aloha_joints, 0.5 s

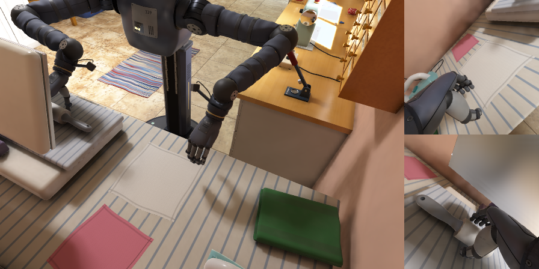R joints 83 31 -91 111 32 -81 85, 584 -60 123, 24 0 -97, 97 0 24, 68, tips 15 5 125, 21 88 126, 4 88 126, -12 88 122, -27 90 109. L joints -34 92 24 109 82 -48 10, 475 437 83, -7 2 -100, -98 21 7, 51, tips 15 -14 124, 21 -79 126, 4 -80 126, -12 -80 122, -27 -82 109. Torso joints 653. Camera 956 652 723, -63 -27 -73, -44 90 4
[-0.590, 1.600, 0.420, 1.900, 1.439, -0.835, 0.179, 0.53, 0.015, -0.014, 0.124, 0.021, -0.079, 0.126, 0.004, -0.080, 0.126, -0.012, -0.080, 0.122, -0.027, -0.082, 0.109, 1.457, 0.538, -1.588, 1.930, 0.564, -1.410, 1.489, 0.71, 0.015, 0.005, 0.125, 0.021, 0.088, 0.126, 0.004, 0.088, 0.126, -0.012, 0.088, 0.122, -0.027, 0.090, 0.109, 0.653]

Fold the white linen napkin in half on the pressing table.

[-0.590, 1.600, 0.420, 1.899, 1.440, -0.834, 0.178, 0.53, 0.015, -0.014, 0.124, 0.021, -0.079, 0.126, 0.004, -0.080, 0.126, -0.012, -0.080, 0.122, -0.027, -0.082, 0.109, 1.527, 0.508, -1.513, 1.932, 0.680, -1.476, 1.430, 0.64, 0.015, 0.011, 0.125, 0.021, 0.084, 0.126, 0.004, 0.084, 0.126, -0.012, 0.084, 0.122, -0.028, 0.086, 0.109, 0.653]
